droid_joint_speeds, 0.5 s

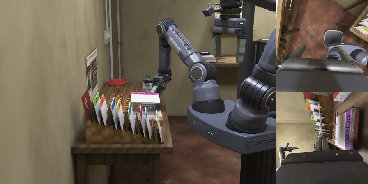R joints 62 33 -25 113 54 96 -90, 258 -386 141, 66 73 -20, -4 -23 -97, 3. L joints 19 -11 18 84 -17 105 -6, 302 326 444, 0 0 -100, 0 -100 0, 110. Torso joints 568. Base. Camera 981 1258 619, -35 -90 -25, -93 37 -1

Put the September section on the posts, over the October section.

[0.07, 0.11, -0.01, -0.01, 0.01, 0.00, -0.03, 1.00, 0.00, 0.00, 0.00, 0.00, 0.00, 0.00, 0.00, 0.00, 0.000, 0.000, 0.000, 0.000]
